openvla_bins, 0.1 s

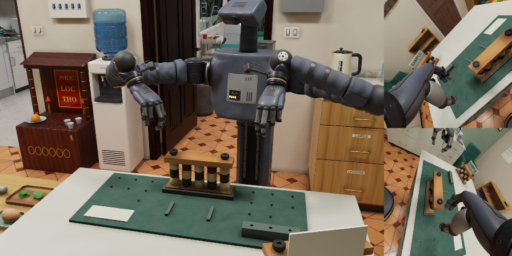R -127 -13 1206, 2 94 34, 75 21 -63, 41, tips 15 18 125, 24 75 125, 6 75 125, -10 40 66, -21 39 59. L 223 5 1135, 1 94 34, 44 -31 84, 42, tips 15 -18 124, 24 -75 126, 6 -76 125, -10 -40 66, -21 -39 60. Base. Camera 630, -2 -94 -35

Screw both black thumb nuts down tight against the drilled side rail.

122 125 131 128 142 133 109 128 128 128 128 128 128 128 128 128 128 128 128 128 128 128 128 128 128 128 128 128 113 128 128 128 128 128 128 128 128 128 128 128 128 128 128 128 128 128 128
